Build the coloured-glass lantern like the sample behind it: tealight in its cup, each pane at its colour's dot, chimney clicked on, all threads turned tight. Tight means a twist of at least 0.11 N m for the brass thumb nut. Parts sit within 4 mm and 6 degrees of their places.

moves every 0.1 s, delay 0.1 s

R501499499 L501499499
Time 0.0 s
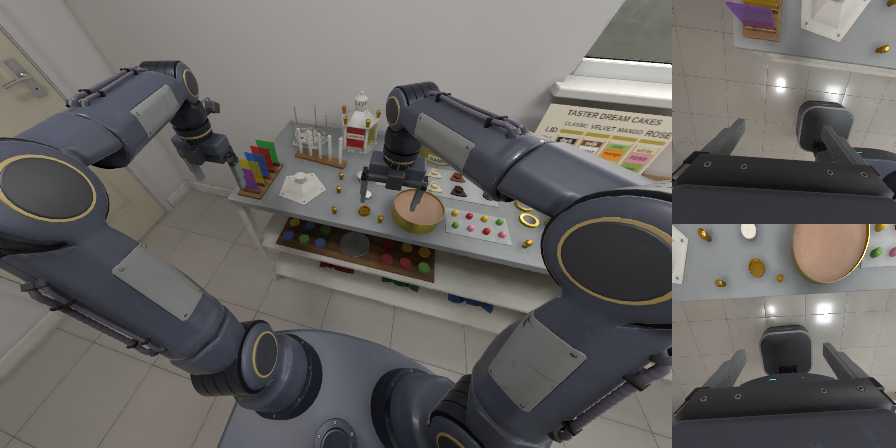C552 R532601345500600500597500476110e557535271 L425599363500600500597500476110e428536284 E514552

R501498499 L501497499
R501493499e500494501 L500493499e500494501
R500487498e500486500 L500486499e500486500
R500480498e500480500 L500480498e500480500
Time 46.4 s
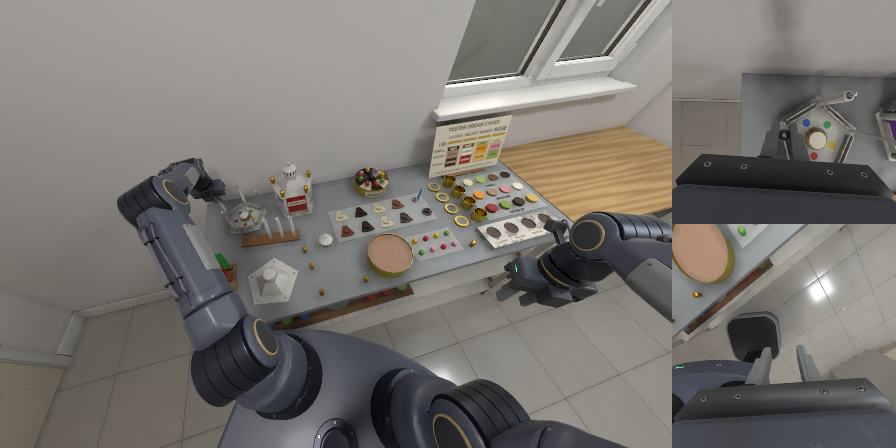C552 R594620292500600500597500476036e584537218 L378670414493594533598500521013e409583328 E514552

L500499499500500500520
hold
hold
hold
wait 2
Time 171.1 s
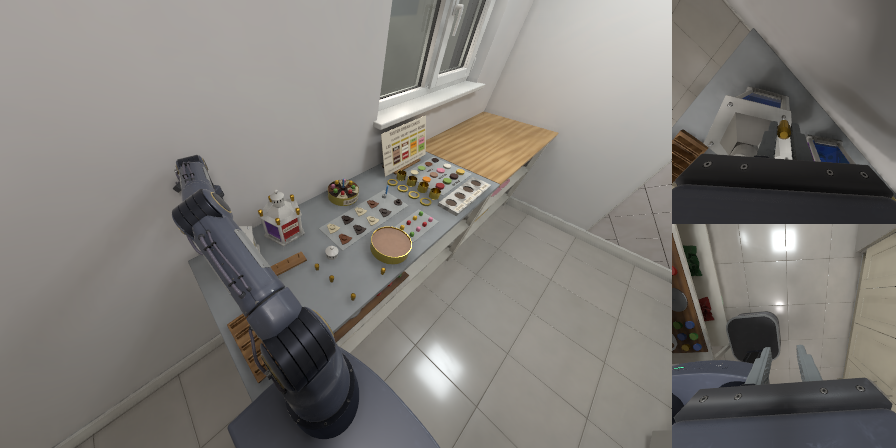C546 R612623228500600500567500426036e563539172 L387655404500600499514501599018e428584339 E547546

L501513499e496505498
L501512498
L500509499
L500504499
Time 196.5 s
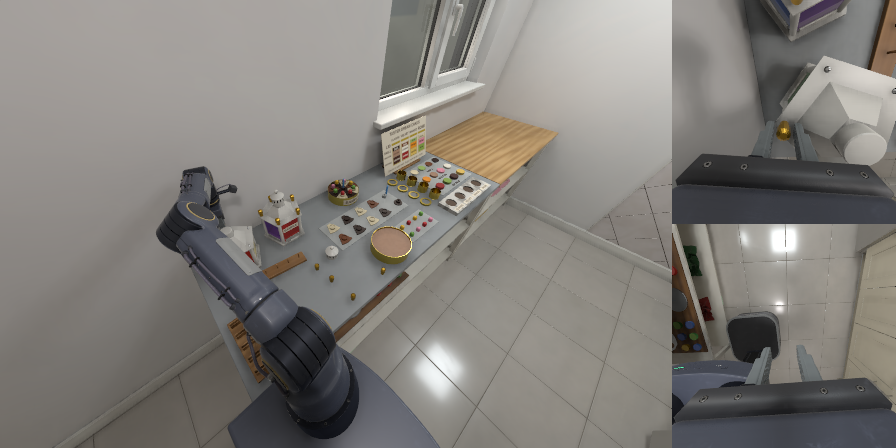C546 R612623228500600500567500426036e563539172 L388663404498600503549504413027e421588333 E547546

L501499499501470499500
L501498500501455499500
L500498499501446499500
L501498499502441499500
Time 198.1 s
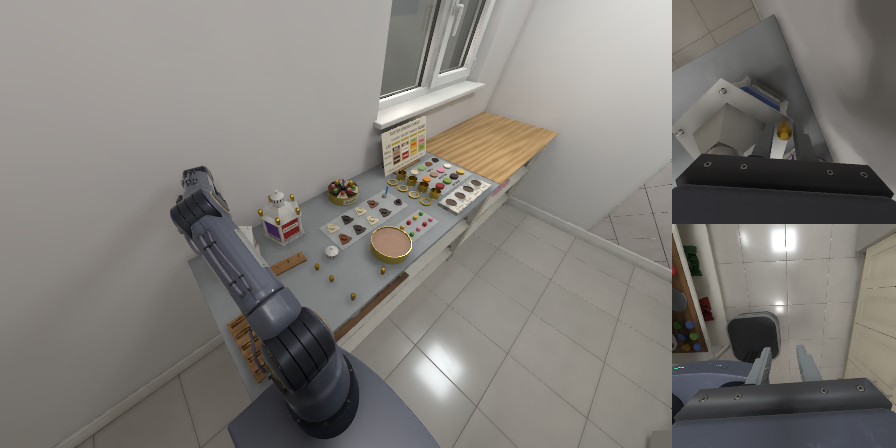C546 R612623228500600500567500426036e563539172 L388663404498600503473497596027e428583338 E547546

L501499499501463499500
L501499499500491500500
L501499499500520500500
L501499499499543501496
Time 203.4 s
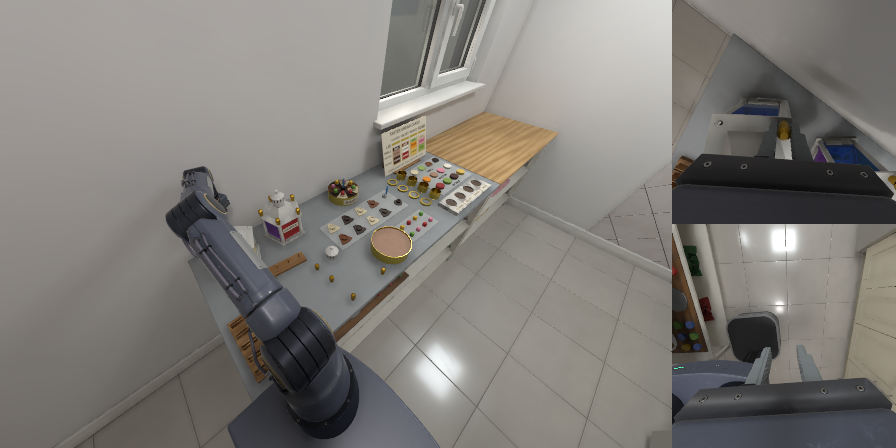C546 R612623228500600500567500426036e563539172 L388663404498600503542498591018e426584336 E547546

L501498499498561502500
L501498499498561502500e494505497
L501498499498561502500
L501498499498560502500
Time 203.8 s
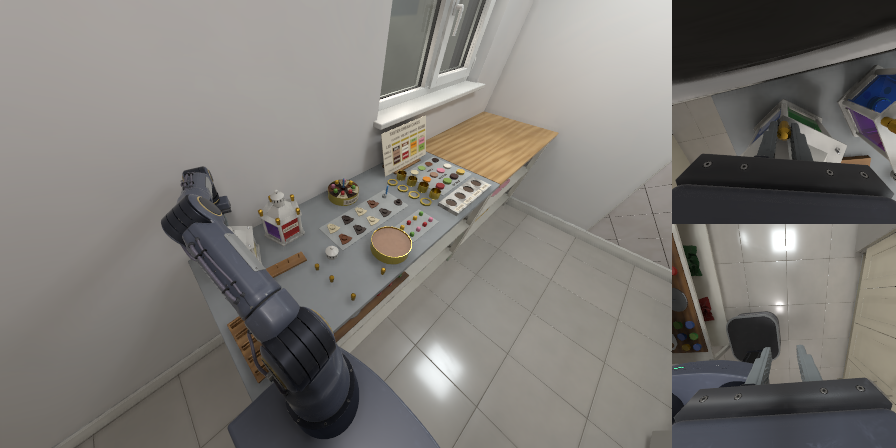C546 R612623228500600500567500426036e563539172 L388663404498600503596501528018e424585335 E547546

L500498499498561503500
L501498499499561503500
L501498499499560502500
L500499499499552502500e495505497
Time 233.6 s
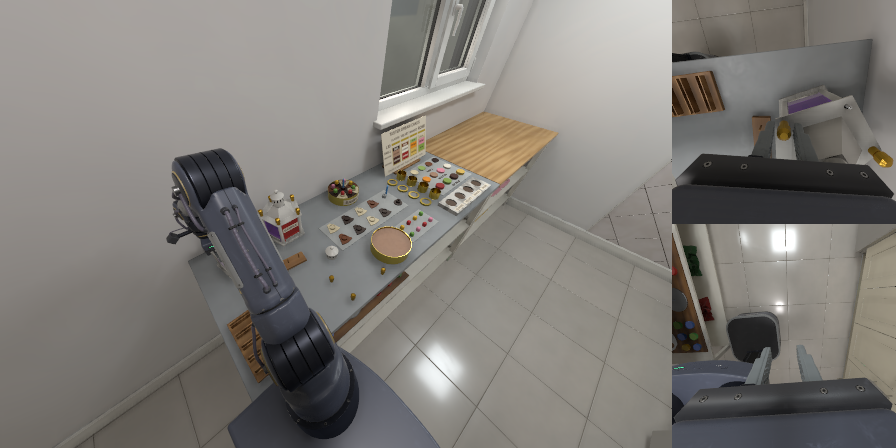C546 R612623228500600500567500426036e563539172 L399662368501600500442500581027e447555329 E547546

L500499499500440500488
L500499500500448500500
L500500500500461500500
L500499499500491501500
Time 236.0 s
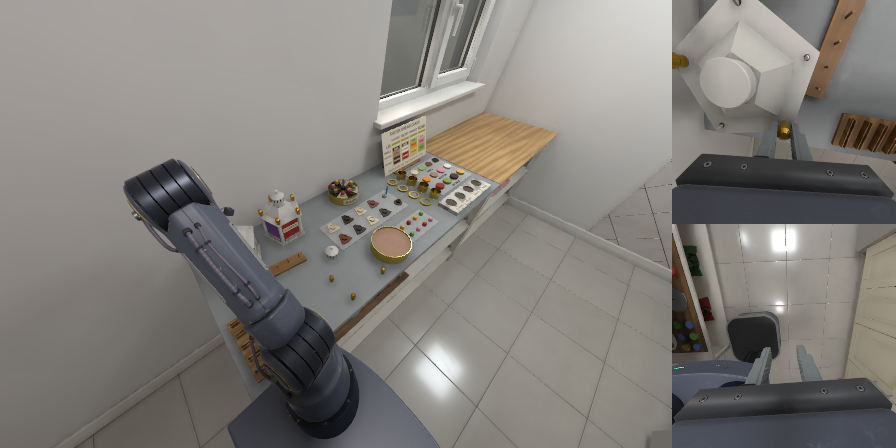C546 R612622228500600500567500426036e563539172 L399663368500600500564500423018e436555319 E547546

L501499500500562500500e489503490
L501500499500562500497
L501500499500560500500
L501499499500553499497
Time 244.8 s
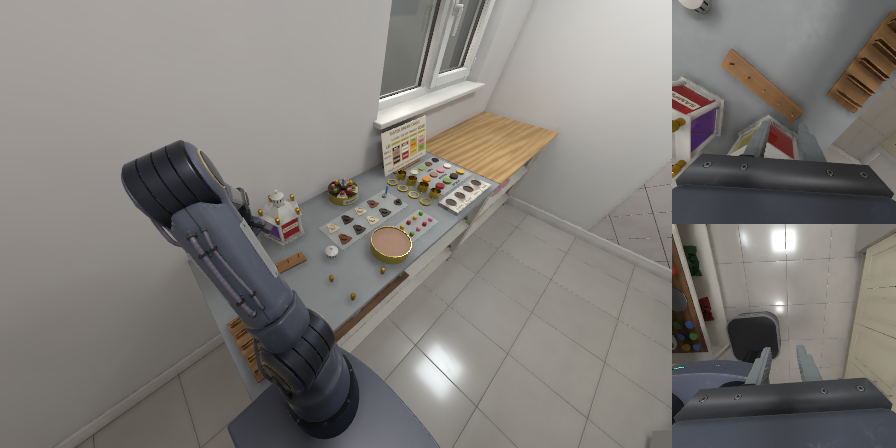C546 R612622228500600500567500426036e563539172 L433658366500600500468500405041e447544312 E547546

L567518497500474500500
L567519496500474500500
L566519496500475499500
L567519497500476499500
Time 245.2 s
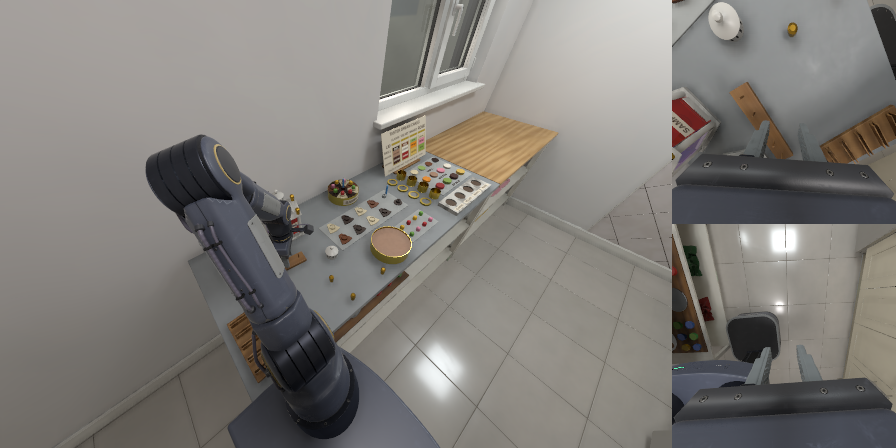C546 R612623228500600500567500426036e563539172 L461666364499600500503500400041e451544317 E547546

L566519497500477499500
L563522497500480500500
L555525496500483500500
L540527497500488499500
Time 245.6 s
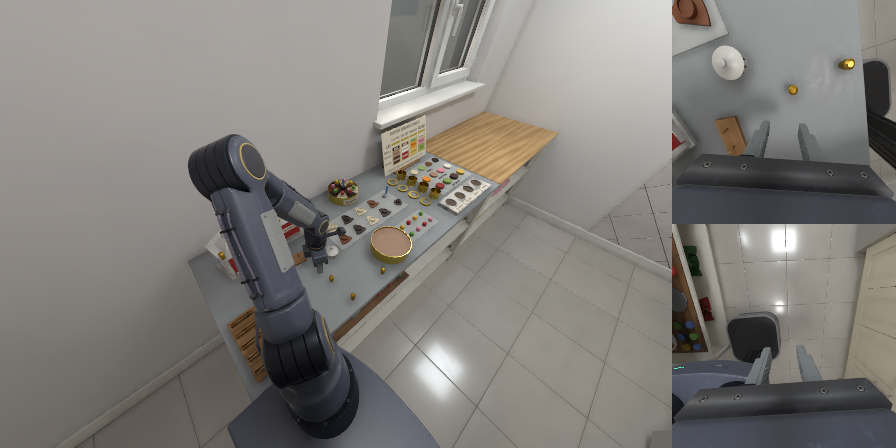C546 R612623228500600500567500426036e563539172 L487674363500600500532500405041e457550329 E547546

L522525498500492499500e512519526
L509520499
L503514499
hold
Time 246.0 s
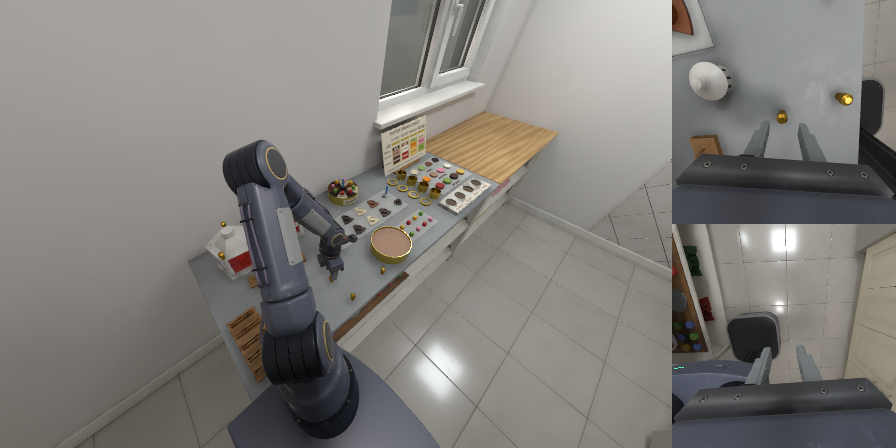C546 R612623228500600500567500426036e563539172 L496684362500600499541499409041e463557340 E547546

hold
L499499499
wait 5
L499499500
hold
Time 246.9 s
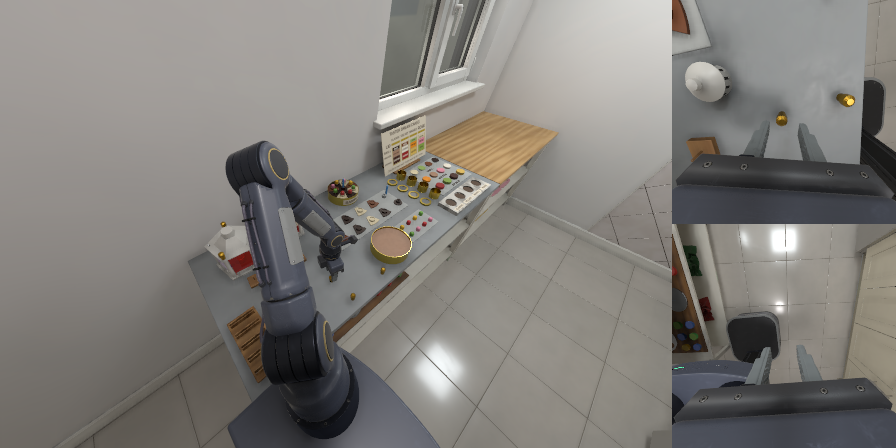C546 R612623228500600500567500426036e563539172 L496685362500600499541499409041e463558341 E547546

hold
L499500499
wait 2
L500504500500499500500
L499509500
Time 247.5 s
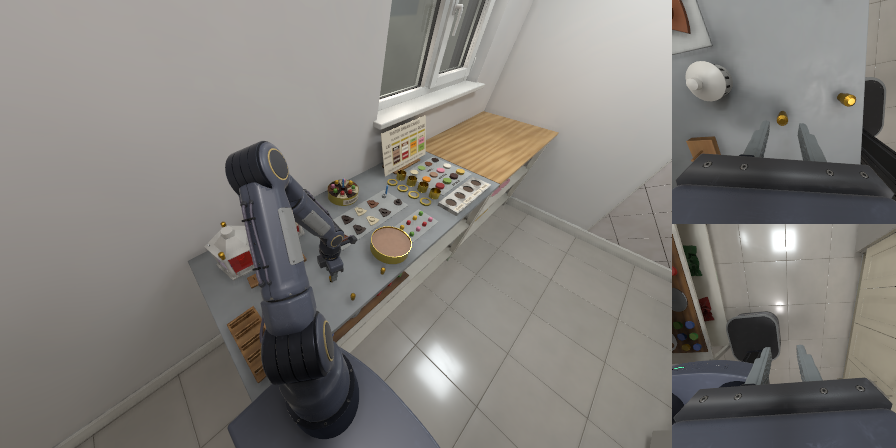C546 R612623228500600500567500426036e563539172 L495685363500600499541499409041e463558341 E547546

L499517501501499501500
L499521501
L500518500
L500512500
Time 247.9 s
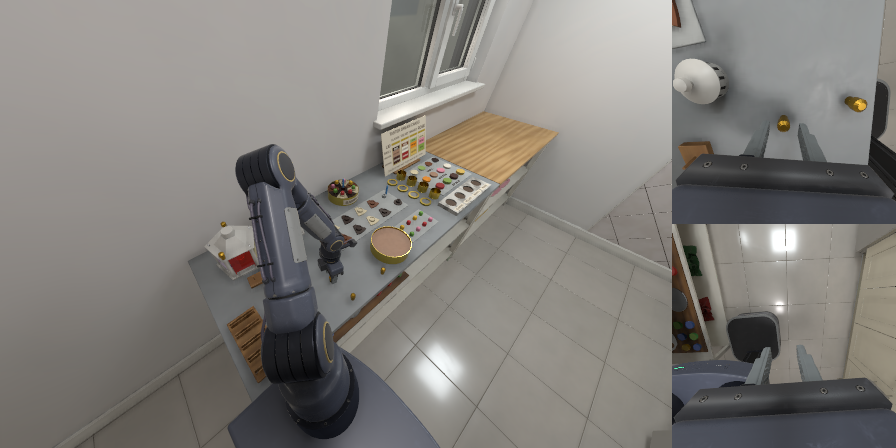C546 R612623228500600500567500426036e563539172 L495692363499600500542500409041e466562346 E547546

L500505499
hold
hold
hold
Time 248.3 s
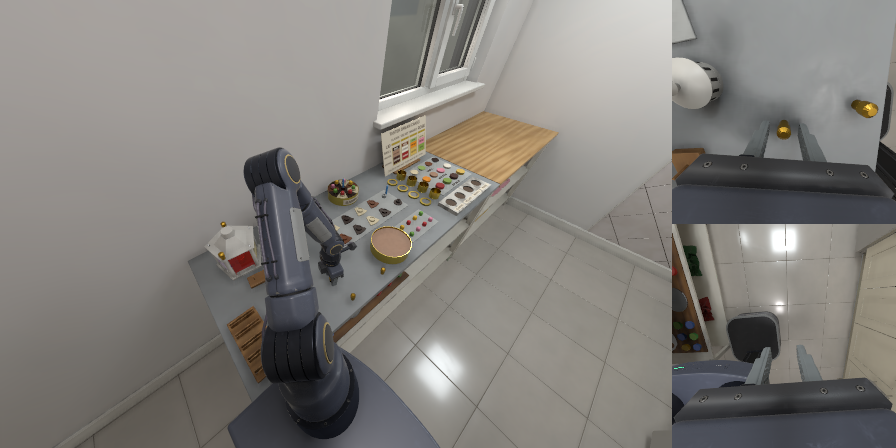C546 R612623228500600500567500426036e563539172 L495695363499600500542500409041e467565348 E547546

L499499499500500500474
hold
hold
hold
hold
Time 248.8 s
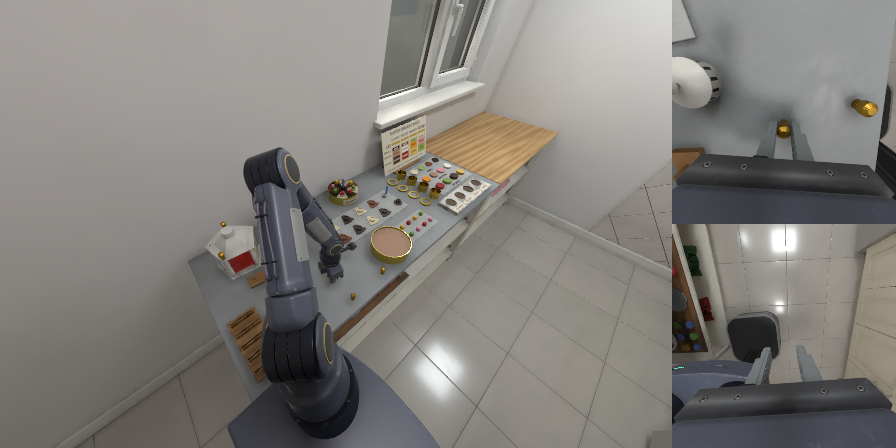C546 R612623228500600500567500426036e563539172 L495695363499600500542500409019e467565348 E547546

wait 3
L500493500
L498484500500497500500
L491473503500481500500
L482466507500463500500
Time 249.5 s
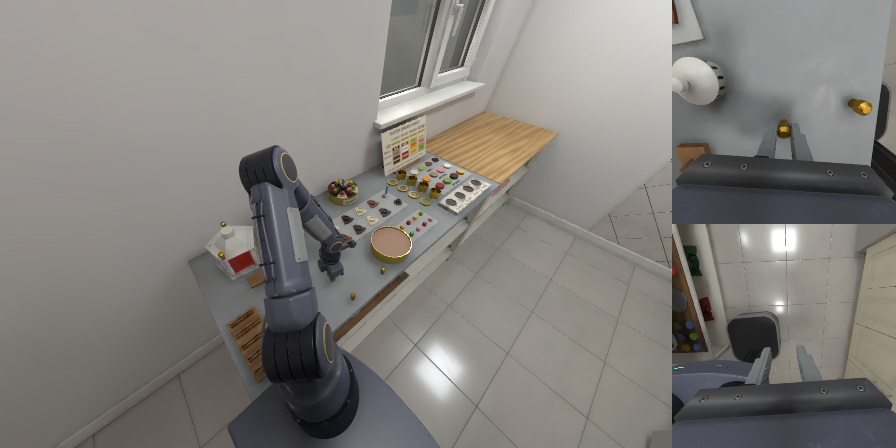C546 R612623228500600500567500426036e563539172 L495691363499600500545500411018e466563346 E547546

L473465513500452499500
L465471516500449499500e484482475
L460476518500447500500e486487480
L459479519500448500500
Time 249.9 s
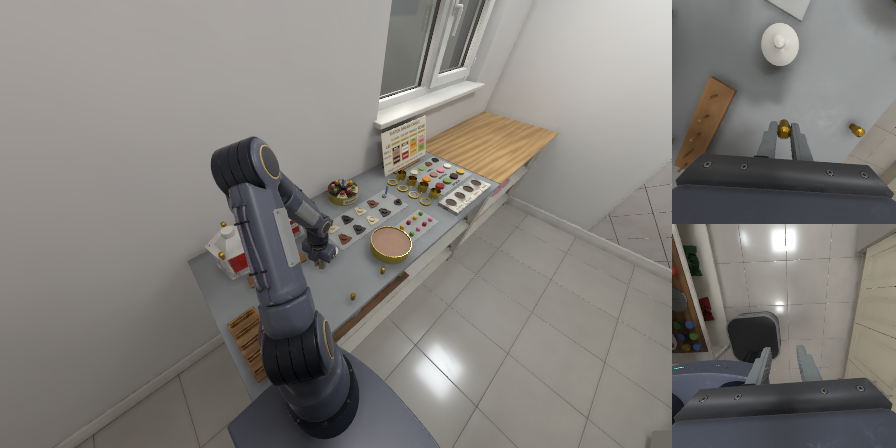C546 R612623228500600500567500426036e563539172 L483678369500600500591500459018e461554336 E547546

L457479520500448500500
L457480520500448500500
L457480520500447500500
L458480519500448500500
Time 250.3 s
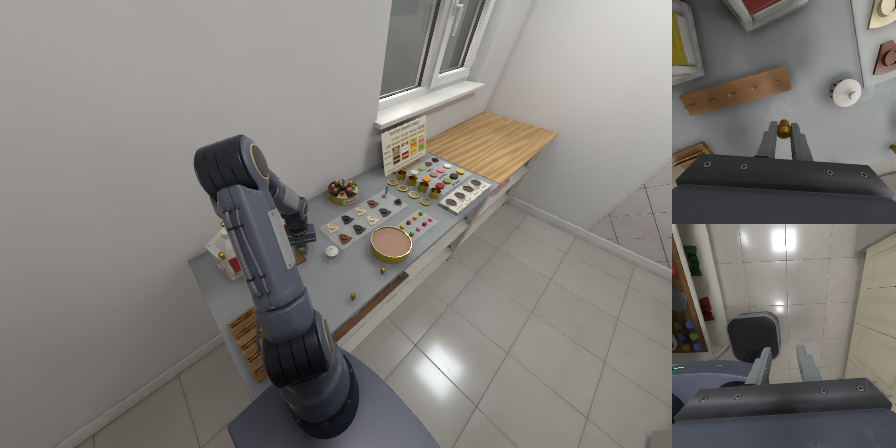C546 R612623228500600500567500426036e563539172 L466670378500600500595500532018e458550330 E547546

L458480519500448500500
L458480519500448501500
L458480520500447501500
L459481519500448500500e495506505
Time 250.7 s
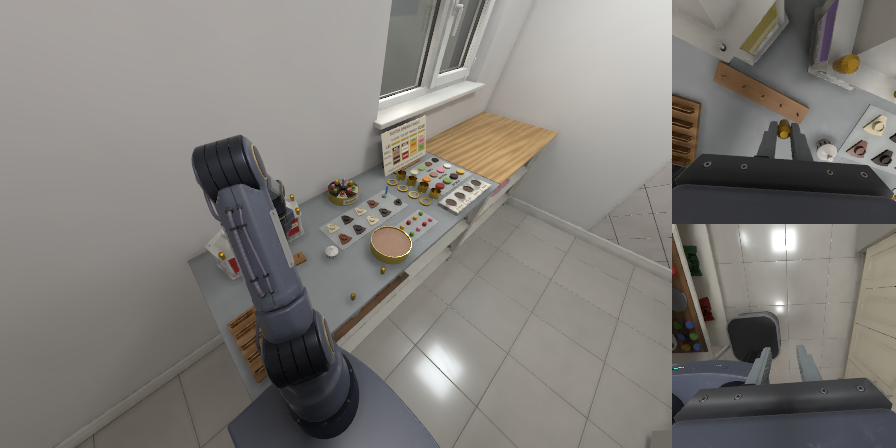C546 R612623228500600500567500426036e563539172 L449662386500600500548500588018e457550329 E547546

L458480520500447500500e494508507
L457480519500447500500
L458480520500448500500
L457481519500447500500
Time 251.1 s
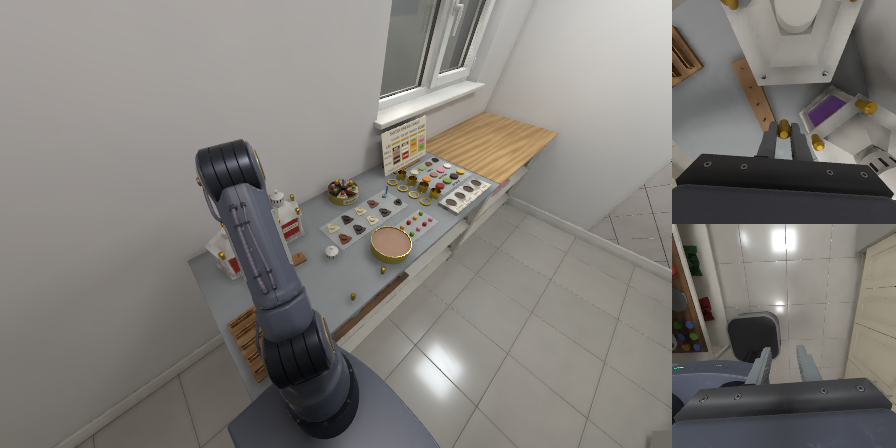C546 R612623228500600500567500426036e563539172 L432654394501600499475501597018e456553332 E547546

L458484519500448501500
L458488519500449501500
L467499516500456501500
L478510510501466500500
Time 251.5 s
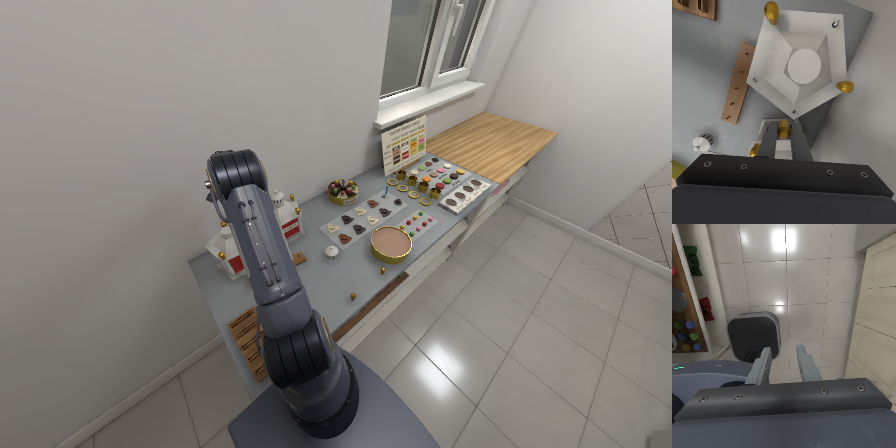C546 R612623228500600500567500426036e563539172 L415648403501600500417501556018e453560339 E547546

L489513504501480500500
L496510501
L500506499500499501500
hold
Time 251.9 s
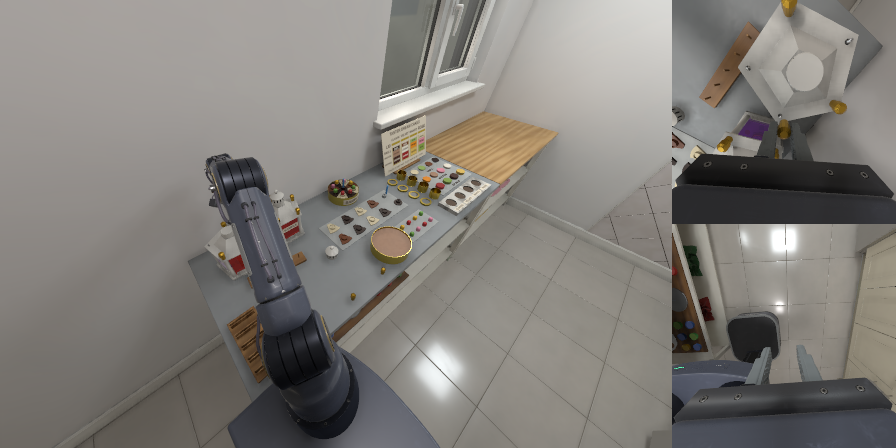C546 R612623228500600500567500426036e563539172 L411654405501600500406501534018e452567344 E547546

hold
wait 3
L501498498
hold
hold
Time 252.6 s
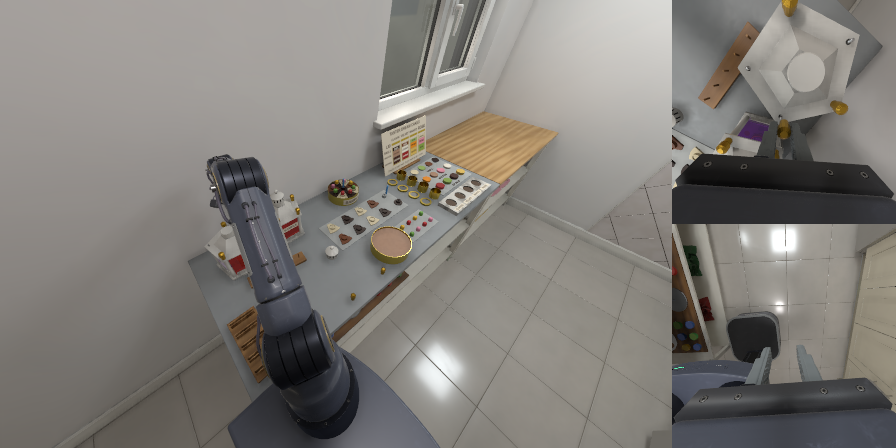C546 R612623228500600500567500426036e563539172 L411654404501600500406500534018e452567344 E547546

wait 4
L502505499
L503511499
L504514499
L503513499501500499500e496504501
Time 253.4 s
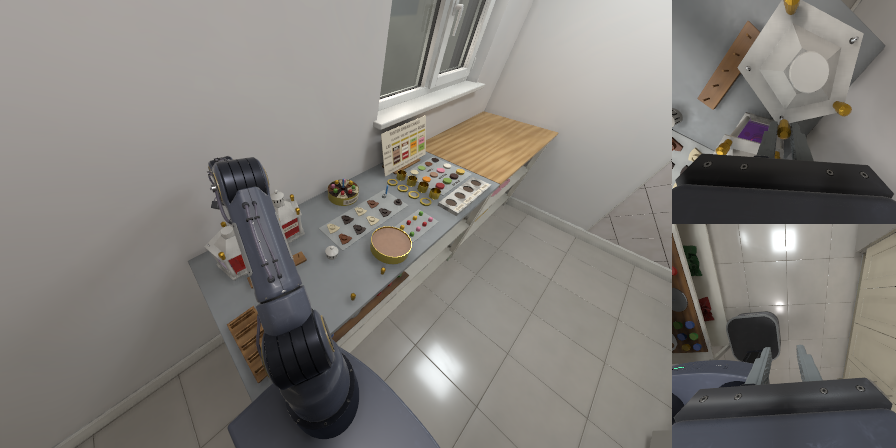C546 R612623228500600500567500426036e563539172 L412656404501600500406500534018e452567344 E547546

L502511499e495504500
L500509498
L500504499
hold
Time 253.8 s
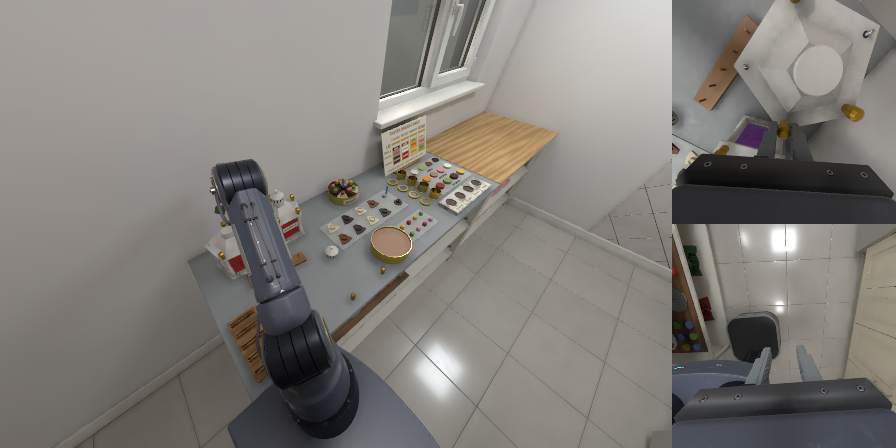C546 R612622228500600500567500426036e563539172 L413661405501600501406501534018e451569345 E547546

hold
L501500499500514500500
L501500499500529500500
L501500499500545500500
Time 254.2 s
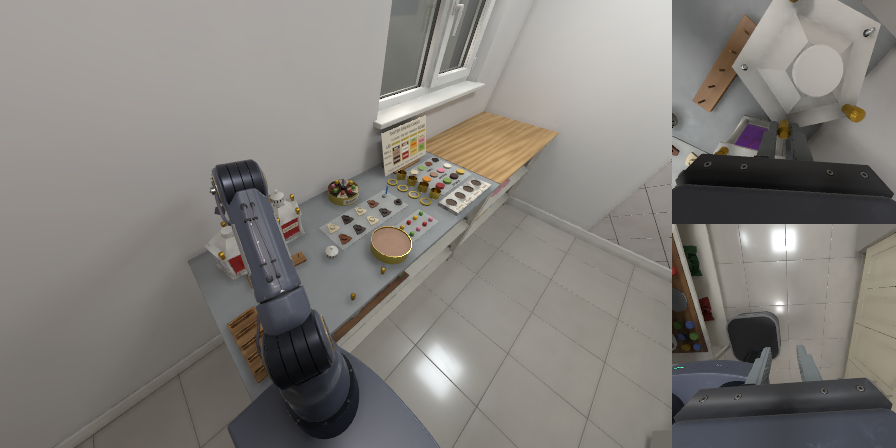C546 R612622228500600500567500426036e563539172 L413661405501600501408501540018e450569345 E547546

L501500499499554500500
L501500499499560500500
L500500499500560500500
L500500499500560499500
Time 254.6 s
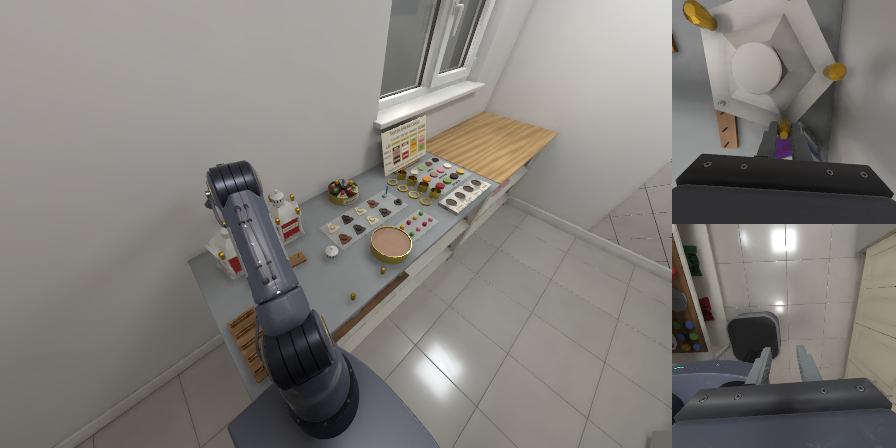C546 R612622228500600500567500426036e563539172 L413661404501600499457501590018e448569344 E547546

L500500499499560500500
L500500499500559500500e489501495
L500500499500560500500
L500500499499560499500
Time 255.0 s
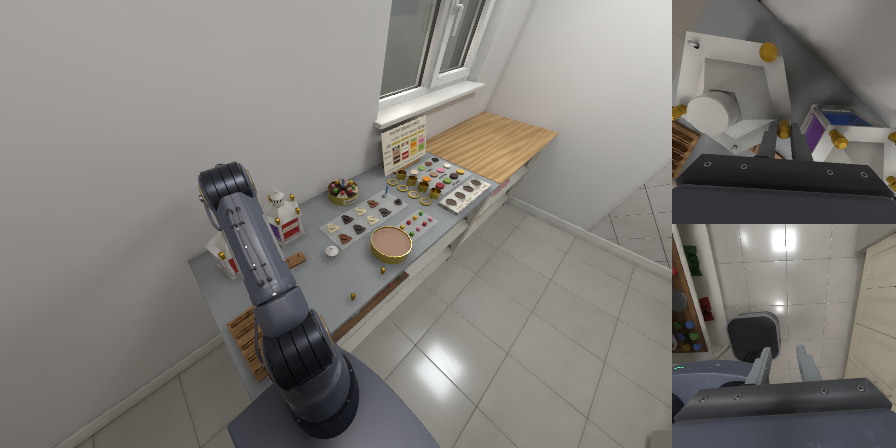C546 R612622228500600500567500426036e563539172 L413661404500600498538501592018e444569342 E547546

L500500499499560500500
L500500499500559500500
L500500499500561500500
L500500500499561500500
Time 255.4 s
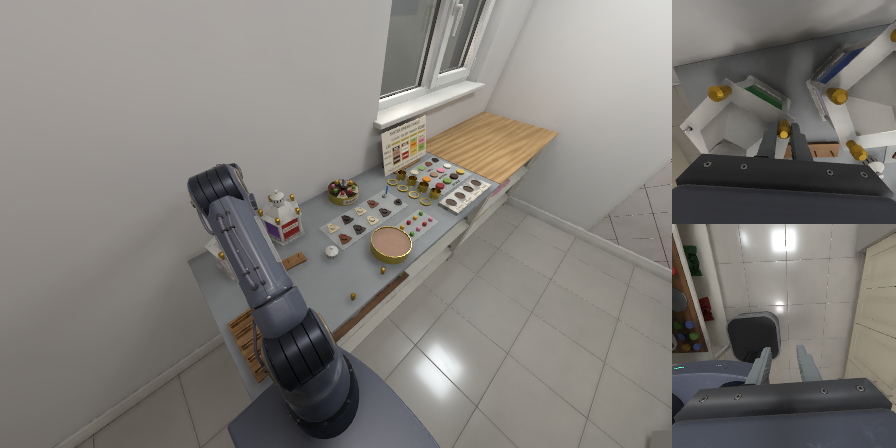C546 R612623228500600500567500426036e563539172 L413661404499600498594501533018e441569340 E547546

L500500500499561500500e489503494
L500500500500560500500
L500500500500560500500
L500500500500560500500
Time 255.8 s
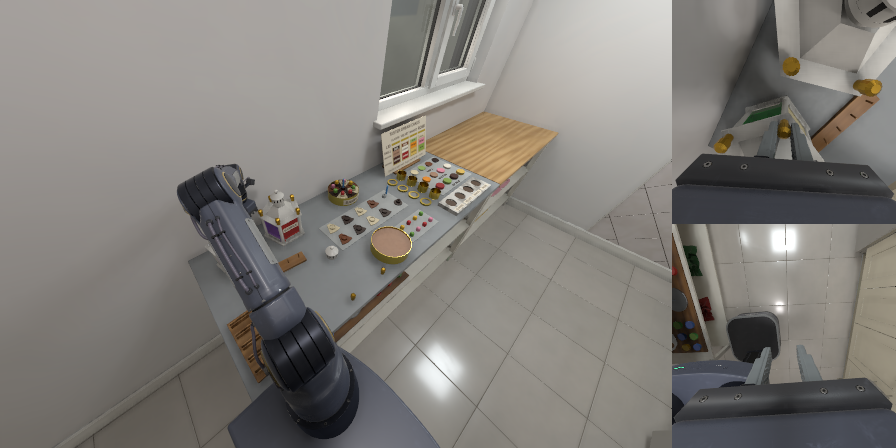C546 R612623228500600500567500426036e563539172 L412662404498600499587501451018e437570337 E547546

L500500500500560500500
L500500500500561500500
L500500500499559500500
L501500500499560500500e488507494
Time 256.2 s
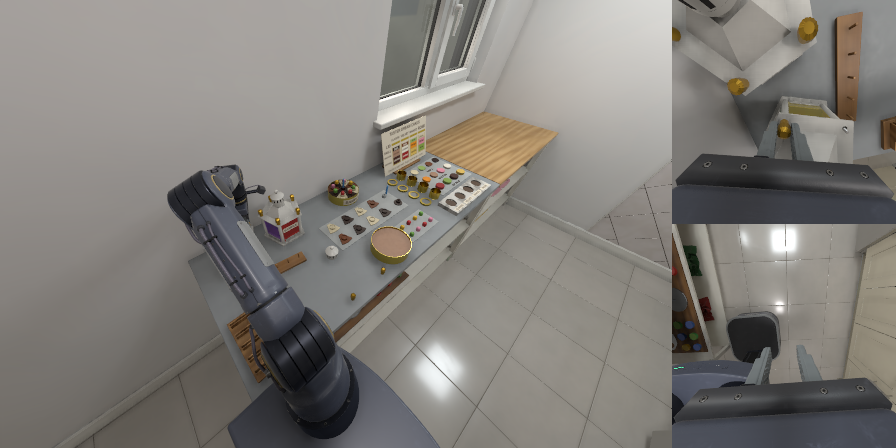C546 R612623228500600500567500426036e563539172 L412662404498600501521501402018e434571335 E547546

L501500500500559500500
L501500500500551499500
L501500500500540499510
L501500500500524500509
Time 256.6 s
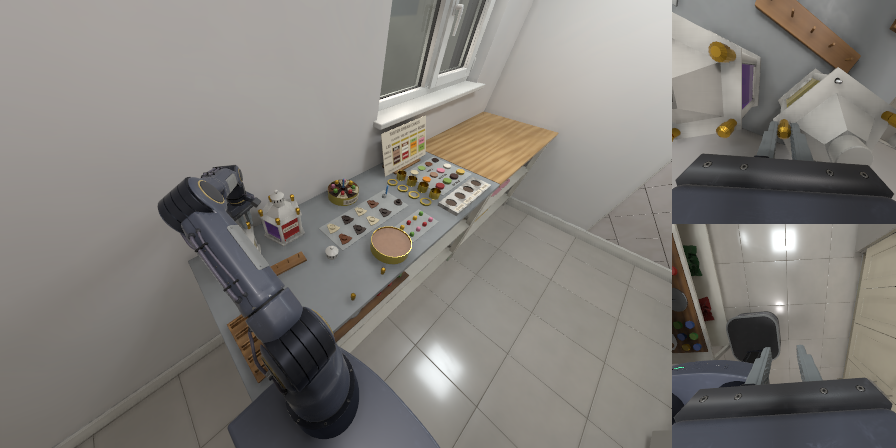C546 R612623228500600500567500426036e563539172 L412662405499600501445500417018e430573333 E547546

hold
hold
L500500499
hold
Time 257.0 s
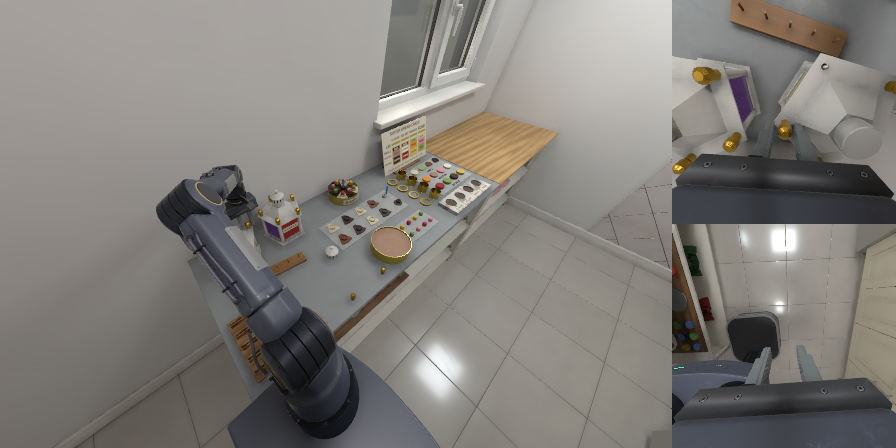C546 R612623228500600500567500426036e563539172 L413662405499600501428500430027e429574333 E547546

hold
hold
L500499499500485500500
L500499499500469500500
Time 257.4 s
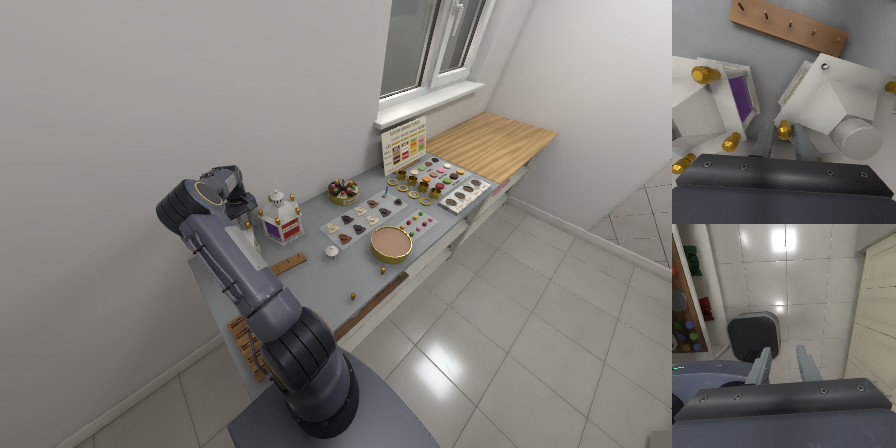C546 R612623228500600500567500426036e563539172 L412662405499600502429500430027e429574333 E547546

L501499499500454500500
L501499499500444500500
L500499499501439500500
L500498499501438500500
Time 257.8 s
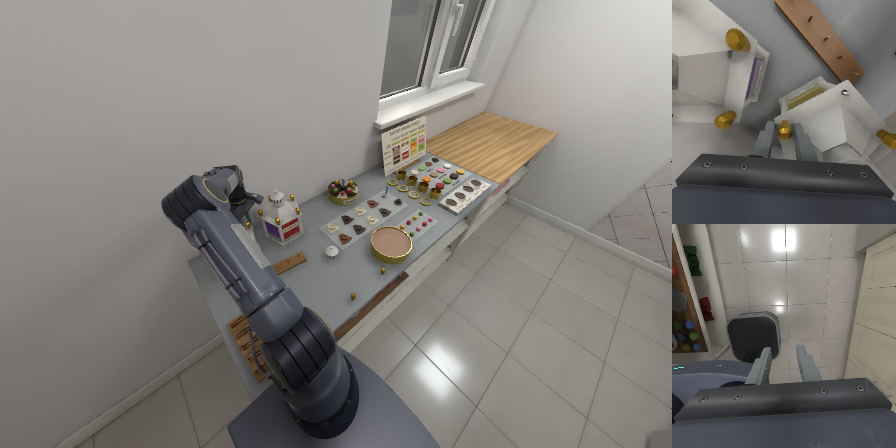C546 R612623228500600500567500426036e563539172 L413662404499600501479500402027e432572334 E547546

L500499499500439500500e507498504
L500499499500437500500
L501500499500437500500
L500498499501438500500
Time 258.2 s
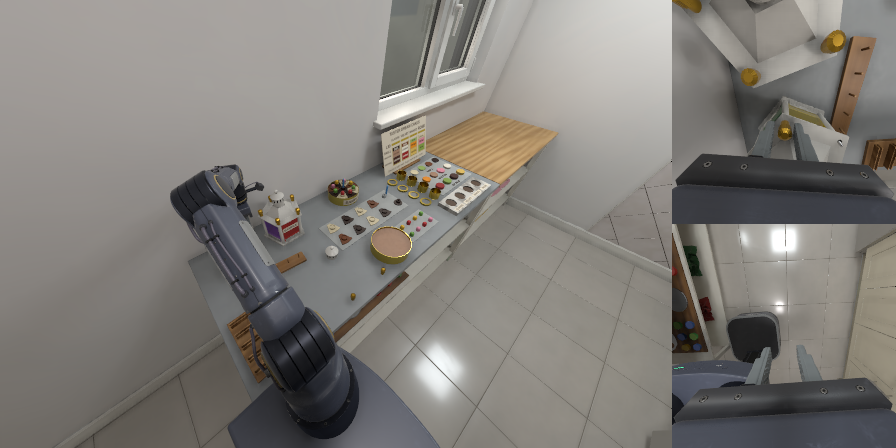C546 R612623228500600500567500426036e563539172 L412662404499600500562501422027e435571337 E547546

L500498499501438500500
L500498498501437500500
L501499499500439500500
L501499499500437500500
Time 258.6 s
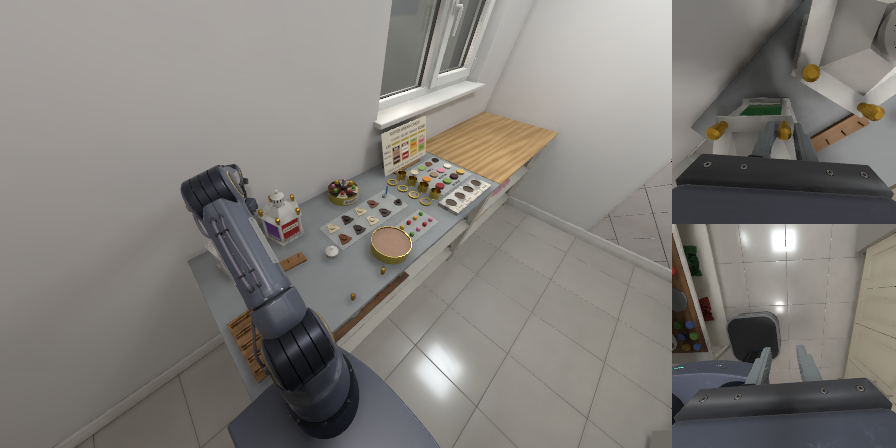C546 R612623228500600500567500426036e563539172 L412662404499600499600501497027e439570339 E547546

L501499499501438500500e506500504
L500499499501439500500
L500499498501438500500
L500499499500438500500
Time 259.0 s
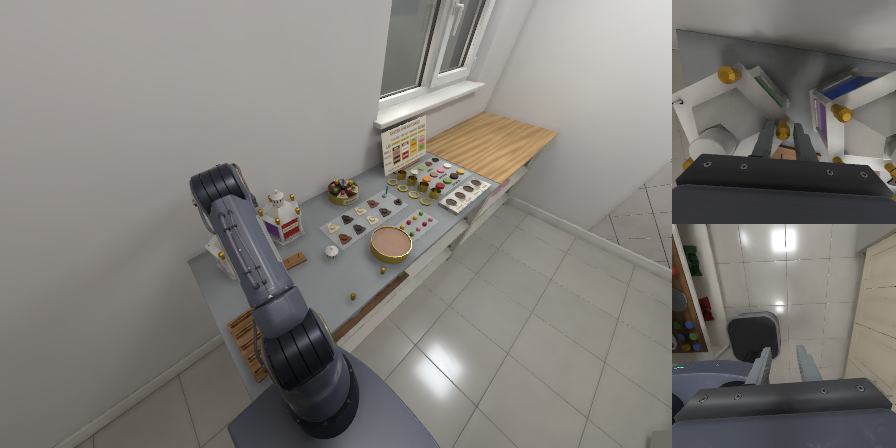C546 R612622228500600500567500426036e563539172 L413662404500600499565501576027e443569341 E547546

L500499499500437500500
L500499499501438501500
L501499498501438501500
L501499498501438500500
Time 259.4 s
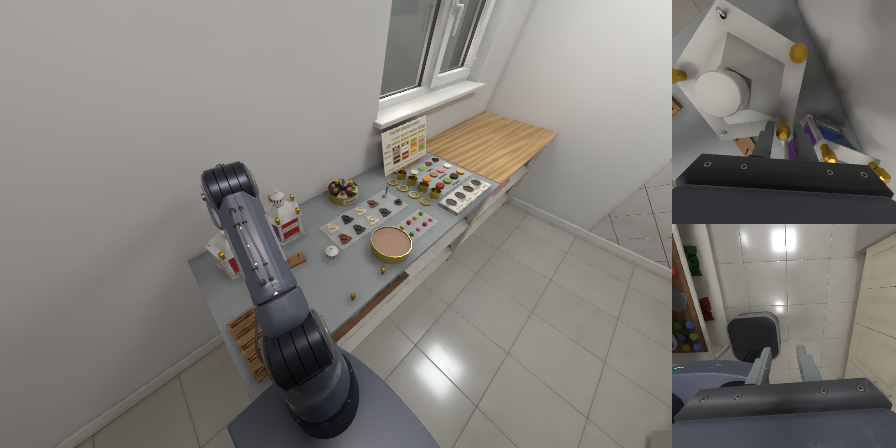C546 R612622228500600500567500426036e563539172 L412662404500600499484501599027e447569343 E547546

L500499499500438500500e507500504
L500499499500440500488
L500499499500447501500
L500499499500462501500
